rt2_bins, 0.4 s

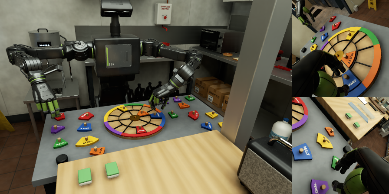R 441 -371 99, 4 3 -100, 94 35 5, 22, tips 15 28 124, 24 65 125, 6 65 125, -10 40 66, -21 39 60. L 468 115 69, -2 -6 -100, 23 97 -6, 28, tips 15 -25 124, 24 -68 125, 6 -68 125, -10 -41 64, -21 -39 59. Base. Camera 1225 -246 522, -84 32 -43, 34 94 3

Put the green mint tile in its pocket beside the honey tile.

0 128 128 128 128 128 128 196 128 128 128 128 128 128 128 128 128 128 128 128 128 128 128 127 180 128 129 128 52 180 128 128 128 128 128 128 128 128 128 128 128 128 128 128 128 128 128 128
